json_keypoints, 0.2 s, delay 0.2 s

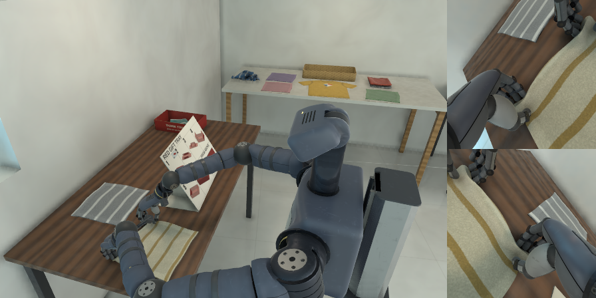R 695 -97 796, 0 0 -100, 91 41 0, 21, tips 16 32 123, 21 67 125, 4 69 125, -13 66 121, -28 68 109. L 696 92 796, 0 0 -100, -94 33 0, 23, tips 15 -31 123, 21 -68 125, 4 -69 125, -13 -66 122, -28 -69 110. Base. Camera 47 696 1703, 32 -80 -50, -93 -36 -1
{"right": {"points": [694.6, -97.0, 916.0, 675.9, -105.8, 796.0, 713.3, -89.0, 795.9], "thumb": [15.5, 31.8, 123.1], "index": [20.9, 67.0, 124.8], "middle": [4.3, 68.7, 124.9], "ring": [-12.5, 66.0, 121.3], "little": [-27.8, 68.5, 109.1]}, "left": {"points": [695.4, 92.2, 915.8, 675.7, 99.3, 795.8, 715.9, 85.1, 795.9], "thumb": [15.1, -30.8, 122.9], "index": [21.1, -68.2, 124.6], "middle": [3.8, -68.7, 124.8], "ring": [-12.7, -66.4, 121.8], "little": [-27.7, -68.6, 109.6]}, "base": [0.0, 0.0, 0.000]}

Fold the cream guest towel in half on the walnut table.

{"right": {"points": [694.4, -97.5, 913.3, 682.9, -103.0, 793.3, 706.0, -92.6, 793.3], "thumb": [15.7, 41.0, 120.1], "index": [20.9, 60.0, 122.8], "middle": [4.3, 63.7, 123.9], "ring": [-12.5, 63.1, 121.3], "little": [-27.8, 65.5, 109.1]}, "left": {"points": [695.5, 92.3, 913.6, 686.5, 95.5, 793.6, 705.4, 88.8, 793.6], "thumb": [16.6, -48.0, 118.4], "index": [20.1, -57.6, 121.9], "middle": [3.8, -62.0, 123.3], "ring": [-12.7, -63.0, 121.7], "little": [-27.8, -64.9, 109.6]}, "base": [0.1, 0.0, 0.000]}
